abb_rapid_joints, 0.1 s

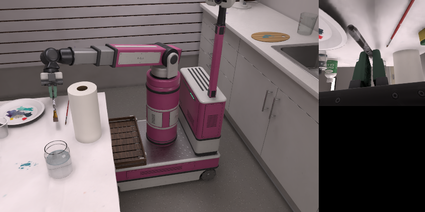R joints -27 103 74 110 32 -85 -70, 569 429 81, 0 60 -80, -99 -13 -10, 8. Camera 356 1716 803, -19 -82 -54, -98 21 2
MoveAbsJ [-26.9,103.5,74.3,110.0,32.3,-85.4,-69.6], vmax, fine, tool0;
g_MoveTo 7.7;

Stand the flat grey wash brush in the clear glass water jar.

MoveAbsJ [-30.2,107.9,79.6,114.7,24.6,-84.6,-70.7], vmax, fine, tool0;
g_MoveTo 0.0;
